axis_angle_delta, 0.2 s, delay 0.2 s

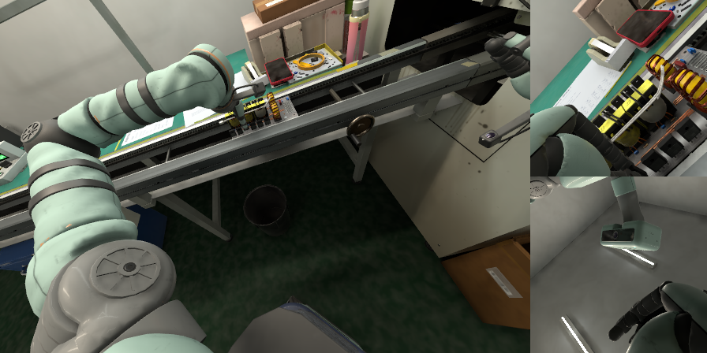R 606 -7 959, 11 88 47, -84 -17 52, 9, tips 13 24 104, 13 55 105, 6 36 62. L 537 395 814, 2 1 -100, -67 -74 -3, 0, tips 14 -31 105, 14 -43 105, 6 -38 52. Camera 290 55 1101, 35 51 -79, 55 -79 -27

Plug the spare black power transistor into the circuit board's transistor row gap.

right position: 0.0 0.0 0.0; gripper: 0.9; thumb: 0.0 0.1 0.0; index: 0.0 0.1 -0.1; middle: 0.0 0.0 0.0
left position: 0.1 0.0 -0.6; thumb: 0.2 -1.2 -0.4; index: 0.1 0.5 -0.3; middle: 0.0 0.0 0.0
